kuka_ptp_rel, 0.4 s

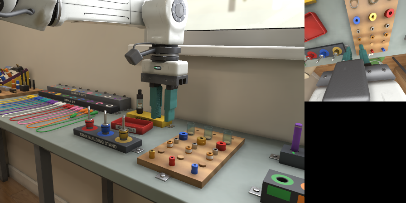R joints -89 55 91 94 -55 -92 -9, 696 244 93, -1 0 -100, 7 -100 0, 26. Torso joints 505. Base. Camera 277 -80 246, 74 63 -23, 65 -76 2

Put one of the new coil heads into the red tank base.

PTP_REL {A1 1.57, A2 -2.26, A3 2.61, A4 -3.87, A5 2.28, A6 4.29, A7 -0.08}
